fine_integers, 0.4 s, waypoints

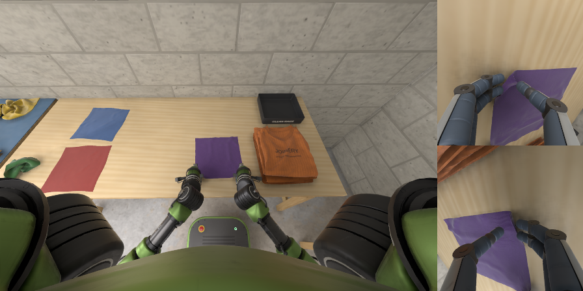R 383 -112 31, 42 0 -91, -91 8 -42, 20, tips 0 -19 146, 12 18 147, -12 18 147. L 381 113 30, 42 1 -91, 90 10 42, 20, tips 0 19 146, 12 -18 146, -12 -18 147. Base. Head 0 58. Camera 100 0 772, 53 0 -85, 0 -100 0
38284,-11177,3066,-18983,20503,-4133,2016,0,-1908,14551,1151,1827,14654,-1152,1809,14673,38063,11268,3039,18748,20735,4188,2014,0,1917,14566,1151,-1790,14635,-1151,-1824,14684,0,0,0,1,10114

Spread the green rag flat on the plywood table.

33293,-11247,3669,-20489,22184,-1625,2366,0,-2011,14537,1151,1895,14647,-1152,1961,14668,33126,11236,3677,20309,22390,1708,2316,0,1999,14557,1151,-1939,14632,-1151,-1884,14683,7,8,-1,4,10116
